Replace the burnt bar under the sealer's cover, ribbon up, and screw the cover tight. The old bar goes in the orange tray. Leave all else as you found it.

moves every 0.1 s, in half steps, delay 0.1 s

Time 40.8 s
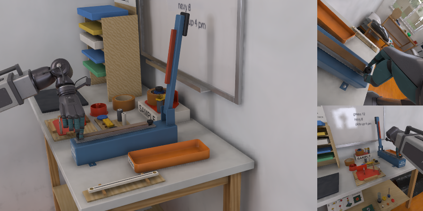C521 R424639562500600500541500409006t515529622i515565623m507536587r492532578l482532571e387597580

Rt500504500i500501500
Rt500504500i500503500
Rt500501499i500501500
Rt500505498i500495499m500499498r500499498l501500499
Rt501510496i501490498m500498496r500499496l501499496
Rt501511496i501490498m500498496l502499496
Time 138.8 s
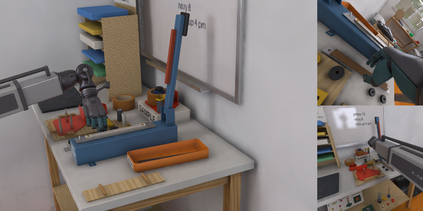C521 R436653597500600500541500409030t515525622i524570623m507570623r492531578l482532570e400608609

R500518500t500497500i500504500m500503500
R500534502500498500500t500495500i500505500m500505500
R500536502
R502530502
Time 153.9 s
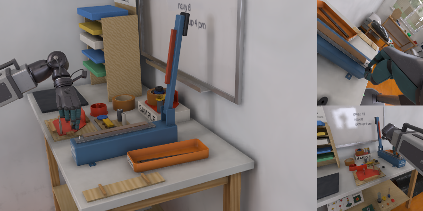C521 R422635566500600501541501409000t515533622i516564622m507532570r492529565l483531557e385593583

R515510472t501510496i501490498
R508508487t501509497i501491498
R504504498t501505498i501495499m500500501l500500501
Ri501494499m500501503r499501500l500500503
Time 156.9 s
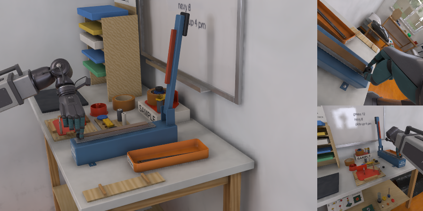C521 R424640563500600500541500409004t515531622i516566623m507533576r492529569l482530561e387597580

hold
Rt500496500i500502500m500501503r499500502l500501502
Rm500502507r499501503
R498500500m499502507r499502505l500501502
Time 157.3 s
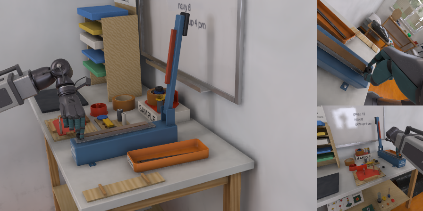C521 R424640563500600500541500409008t515528622i516568623m507534578r492529570l482531562e387597580

R485498494m499502507r500502505l501500506
R474498487i499500500r500501505l500501507
R485498476l500501506
R509500473m500501502l500501502
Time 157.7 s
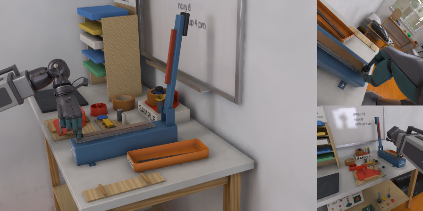C521 R421639560500600500541500409011t515527622i515569623m506536586r491531577l482532569e383597577

R535500492l500501502
R547500520
R524500547
R491502560t508508499
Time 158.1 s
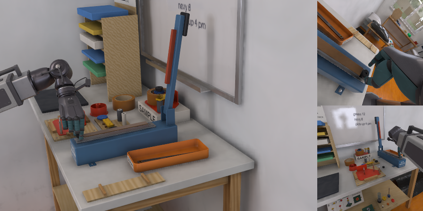C521 R427639561500600500541500409017t510521623i515569623m506537587r491531578l482532570e389596580

R460502533t503504499
R451500494t500501500
R475500459i500490499
R513500444i501488499
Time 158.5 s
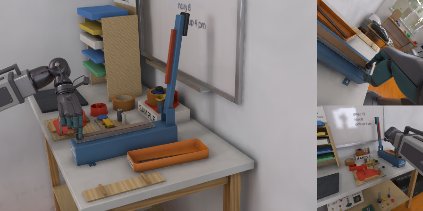C521 R419639564500600500541500409014t515527622i514574623m506537587r491531578l482532570e382597580

R542502469i500497500
R550502510
R526500547i500502500
R491500560t509507499i500501500
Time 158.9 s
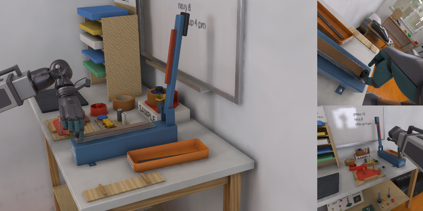C521 R427639561500600500541500409017t510521623i515568623m506537587r491531578l482532570e389597580

R460500533t504504499
R451502494t501501500
R475502459t499500500i499491499
R511500444i500488499
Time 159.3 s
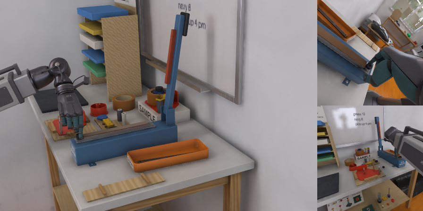C521 R420639562500600500542500409013t516526622i515571623m506537587r491531578l482532570e383597579

R542500469i500496500
R550500510i500500501
R524500547
R489502560t508508499i500501500
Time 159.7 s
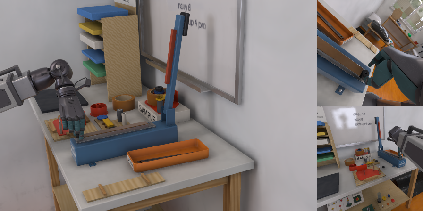C521 R427639561500600500541500409017t510520622i515568623m506537587r491531578l482532570e389597580

R460502533
R451502494t501501500
R473502459i499492499
R511500446i500489499
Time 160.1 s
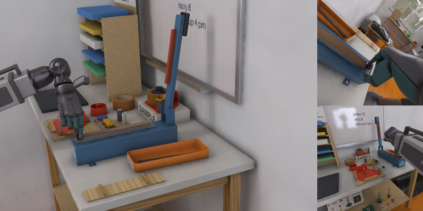C521 R420640562500600500542500409013t516526622i515571623m506537587r491531578l482532570e382597579

R543500471i500496499
R550500510t499500500i500501500
R526500545
R491502558t507508499
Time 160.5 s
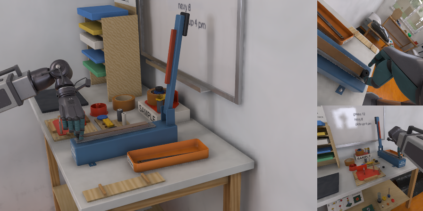C521 R427639562500600500541500409014t513523622i515568623m506537587r491531578l482532570e390597580

R460502533t503504499
R449500496t501501500
R475502459i499491499
R511500444i500488499
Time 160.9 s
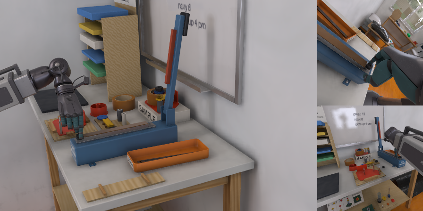C521 R420639564500600500541500409014t516527622i515575623m506537587r491531578l482532570e382597579

R542500469i500496500
R550500510i500500501
R526502547
R489502560t508508499
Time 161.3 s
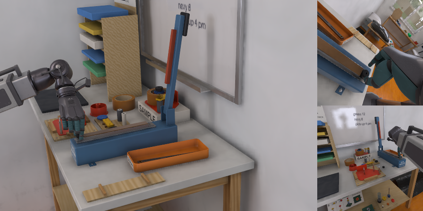C521 R427639561500600500541500409017t511521623i515569623m506537587r491531578l482532570e390597580

R460500533t502504499
R449500498t500501500
R467502474i499491499
R494502468i499488499
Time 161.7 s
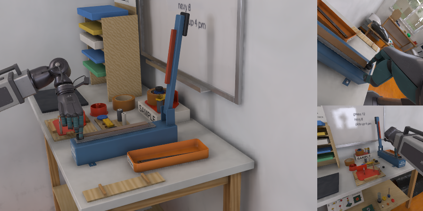C521 R419639564500600500541500409013t515527622i515572623m506537587r491531578l482532570e382597581

R507500479i500494499
R505500493i500500501
R502500500
Ri500502500
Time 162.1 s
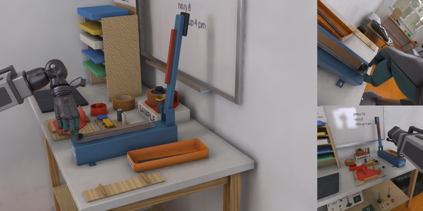C521 R420640561500600500541500409011t515526622i515568623m506537587r491531578l482532570e383597578

hold
hold
R508500487
R517500476
R535500492
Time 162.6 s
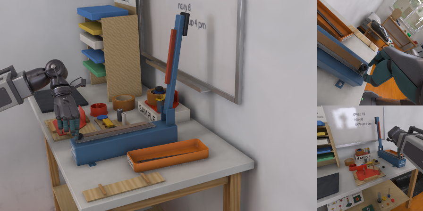C521 R422640558500600500541500409012t515526622i515569623m506537587r491531578l482532570e384597576

R545500519
R524500547
R491502560t509508499
R462502533t504504499
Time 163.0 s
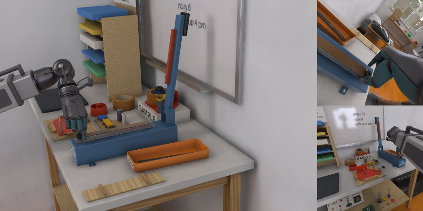C521 R426639564500600500541500409013t514525622i515569623m506537587r491531578l482532570e388597582

R451502496t500501500
R473502461i499492499
R511500446t499499500i500489499
R542500469i500496500
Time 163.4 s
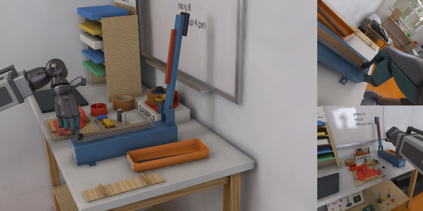C521 R420640561500600500541500409012t515526622i515570623m506537587r491531578l482532570e384597577

R550500510i500501500
R524500545
R491502558t507508499
R460502533
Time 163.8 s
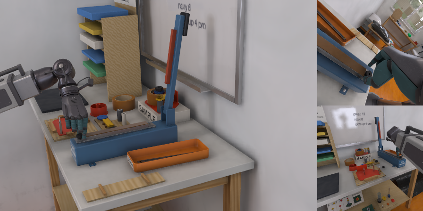C521 R425639565500600500541500409014t515525622i515571623m506537587r491531578l482532570e388597582

R451502496t500501500
R475502461i499491499
R511500446i500489499
R542500469i500496499
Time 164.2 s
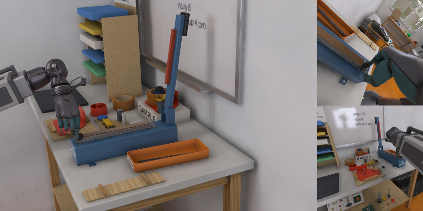C521 R420640561500600500541500409012t515526622i515569623m506537587r491531578l482532570e384597577

R549500508i500501500
R524500545
R489502560t508508499
R460502533
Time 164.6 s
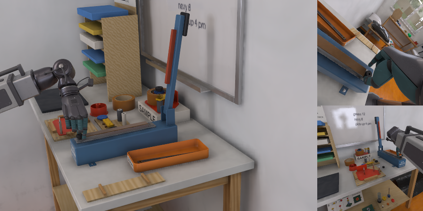C521 R426640564500600500541500409013t514524622i515569623m506537587r491531578l482532570e388597582

R451502496t501501500
R475502459t499500500i499490499
R511500444i500488499
R542500469i500496500
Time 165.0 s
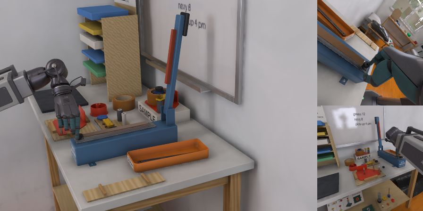C521 R420640561500600500541500409012t515526622i515570623m506537587r491531578l482532570e384597577

R550500510i500500501
R526500547t504503500
R491502560t508508500i500501500
R460502533
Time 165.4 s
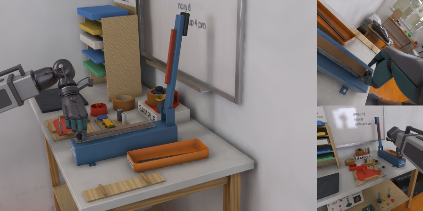C521 R426640565500600500541500409014t515525622i515572623m506537587r491531578l482532570e388597582

R449502494t501501500
R473502459i499491500
R511500446t499499500i500489499
R542500469i500496500
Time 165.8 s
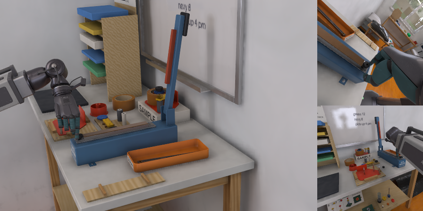C521 R420640561500600500541500409012t516527622i515569623m506537587r491531578l482532570e384597577

R550500510i500501500
R524500545
R491502560t508508499
R460502533t503504499
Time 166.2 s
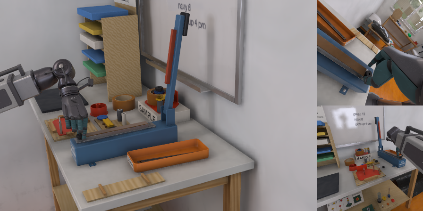C521 R426640564500600500541500409014t514524622i515569623m506537587r491531578l482532570e388597582

R449502498t501501500
R467504476i499491499
R494500470i500488499
R509500477t499500500
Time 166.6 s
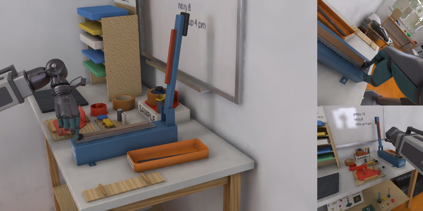C521 R419640563500600500541500409012t516526622i515570623m506537587r491531578l482532570e382597579

Ri500500501
hold
Ri500502500
R502500500
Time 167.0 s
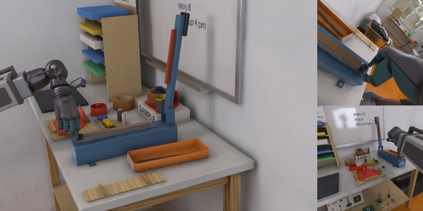C521 R420640561500600500541500409011t515526622i515568623m506537587r491531578l482532570e383597578

R506500487
R515500476
R535500492
R547500518
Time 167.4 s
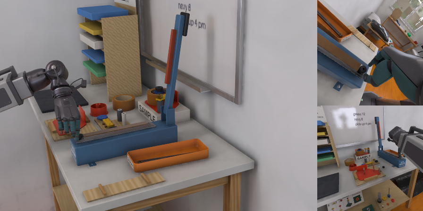C521 R422640557500600500541500409012t514525622i515569623m506537587r491531578l482532570e386597576

R524500547t505502500
R491500560t510508499
R460500535t504504499
R451502496
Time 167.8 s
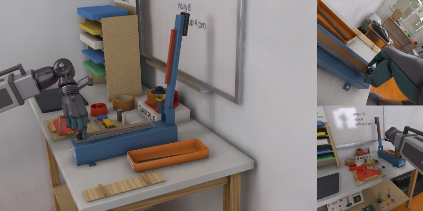C521 R424639566500600499541499409014t516526622i515574623m506537587r491531578l482532570e386597583

R475504459t499500500i499491499
R511500444i500489499
R542500469i500496499
R550500510i500501500
